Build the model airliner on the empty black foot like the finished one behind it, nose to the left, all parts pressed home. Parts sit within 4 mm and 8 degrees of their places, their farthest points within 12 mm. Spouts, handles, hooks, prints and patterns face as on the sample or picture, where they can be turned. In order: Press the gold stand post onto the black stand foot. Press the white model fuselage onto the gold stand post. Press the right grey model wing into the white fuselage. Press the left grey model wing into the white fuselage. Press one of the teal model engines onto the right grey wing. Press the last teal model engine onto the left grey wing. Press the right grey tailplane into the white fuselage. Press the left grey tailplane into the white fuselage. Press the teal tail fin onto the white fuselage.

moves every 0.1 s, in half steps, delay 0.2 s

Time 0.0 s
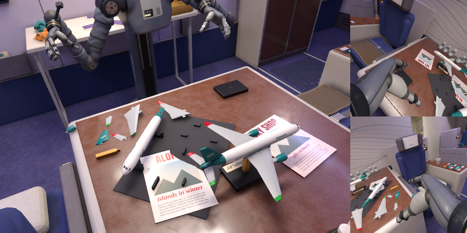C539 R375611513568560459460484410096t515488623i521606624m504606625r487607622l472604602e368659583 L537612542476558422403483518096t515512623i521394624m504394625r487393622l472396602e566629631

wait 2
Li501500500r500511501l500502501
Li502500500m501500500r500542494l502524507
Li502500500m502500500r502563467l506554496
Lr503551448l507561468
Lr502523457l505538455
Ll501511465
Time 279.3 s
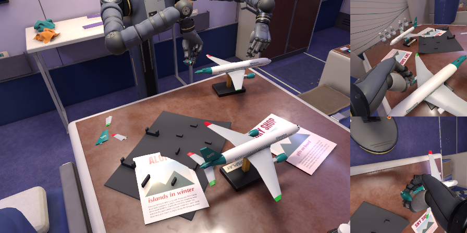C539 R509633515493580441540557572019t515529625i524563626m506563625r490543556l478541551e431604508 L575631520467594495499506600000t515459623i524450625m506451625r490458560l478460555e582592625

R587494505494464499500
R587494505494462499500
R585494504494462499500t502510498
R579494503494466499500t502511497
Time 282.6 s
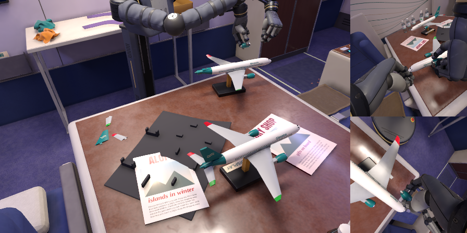C539 R576630546543575450476563574020t516528625i524563626m506563625r490542558l478541553e493596529 L601631557469594486474506596000t515459623i524450625m506451625r490458560l478460555e580592660

R501574503501500503500 L497564496500502500500
R497580501 L499558497
R496574500499502502500 L501540498
R489552499 L498518499498500499500
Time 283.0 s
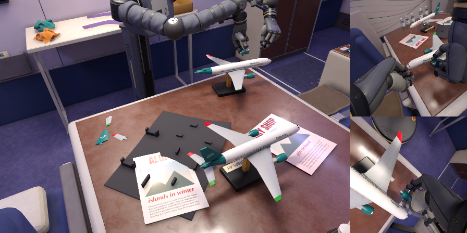C539 R576641547542575450476563574020t516528625i524563626m506563625r490542558l478541553e492601530 L600640556469594486474505596000t515459623i524450625m506451625r490458560l478460555e580597659

R485528499 L497506501
R486512497t500509498
R490504497
hold
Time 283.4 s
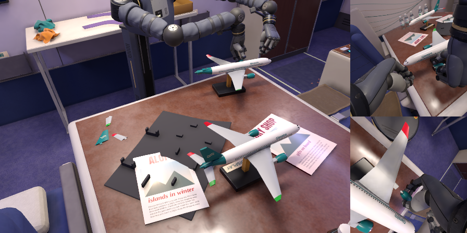C539 R574653546541576449476563574020t516528625i524563626m506563625r490542558l478541553e490608529 L600646556469594486474506596000t515459623i524450625m506451625r490458560l478460555e579600659

hold
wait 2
R497500501
R494500499498500499500
R492500498496500498500m500497500
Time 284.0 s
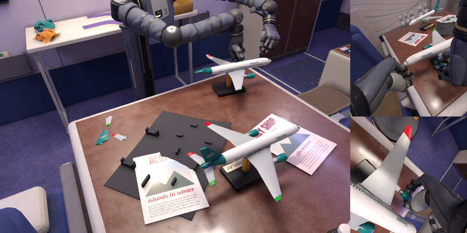C539 R573653546541576449476563574020t515529625i524563626m506563625r490542558l478541553e489608528 L600646556469594486474506596000t515459623i524450625m506451625r490458560l478460555e579600659

R494500499496500498500
R494500499
hold
R494500499
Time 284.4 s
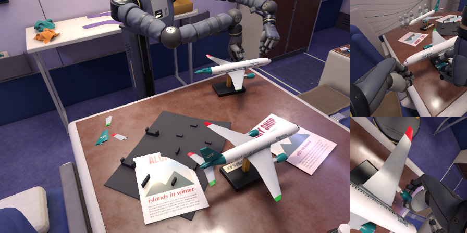C539 R572653546542574448477564573020t515529625i524563626m506564626r490542558l478541553e488609527 L600646556469594486474506596000t515459623i524450625m506451625r490458560l478460555e579600659

R494500499
R492500498
R492498498
R492500498
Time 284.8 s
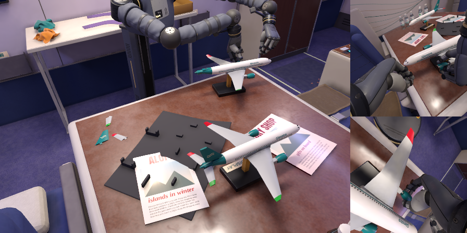C539 R571654546542574448477565573020t515529625i524563626m506564626r490542558l478541553e487609526 L600646556469594486474506596000t515459623i524450625m506451625r490458560l478460555e579600659

R494500499
hold
hold
hold
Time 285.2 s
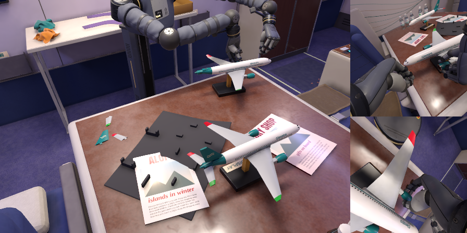C539 R569654545542574448477565573020t515529625i524563626m506564626r490542558l478541553e486610525 L600646556469594486474506596000t515459623i524450625m506451625r490458560l478460555e579600659

Rt500505499i500498499m500498499
Rt499500500i500500501m500499500
Rt500498500i500502500m500502500
Rt500497500i500503500m500503500
Rt500496500i500504499m500504500
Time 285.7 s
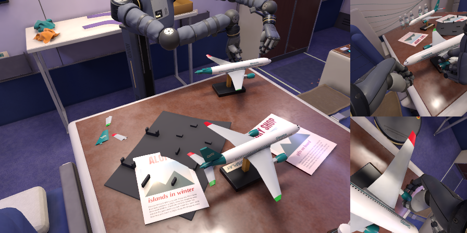C539 R569654545542574448477564573022t515528625i524564627m506564626r490542558l478541553e486610525 L600646556469594486474506596000t515459623i524450625m506451625r490458560l478460555e579600659

Rt500495500i500507500m500506500r500500502l500500501
Rt500497499i500505499r500499505l500500503
Ri500502499m500502499l501498505
Rt500501499r500499504
